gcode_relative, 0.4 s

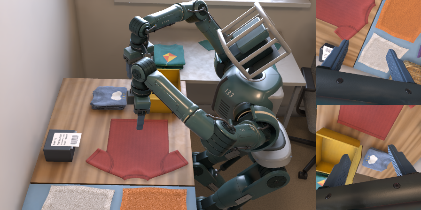R 474 -38 341, 3 -7 -100, 82 57 -1, 70. L 465 242 352, 9 -4 -100, -15 99 -5, 70. Base. Camera 432 1168 1220, -3 -75 -66, -100 1 3

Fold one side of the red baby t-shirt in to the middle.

T1 G91 G1 X-38.0 Y-12.7 Z-26.5 A0.5 B0.4 C-6.0 S70.0
T2 G91 G1 X-28.3 Y-18.9 Z-35.3 A-1.9 B3.0 C12.8 S70.0
